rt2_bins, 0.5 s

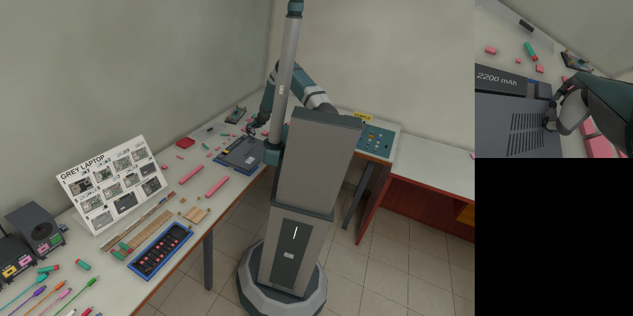R 471 404 830, 0 -1 -100, 73 69 0, 12, tips 18 28 106, 18 66 108, 7 44 71. Base. Camera -998 52 1737, 78 23 -58, 32 -95 5

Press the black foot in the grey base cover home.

0 127 128 139 128 128 128 243 128 132 128 128 124 128 128 128 128 128 128 128
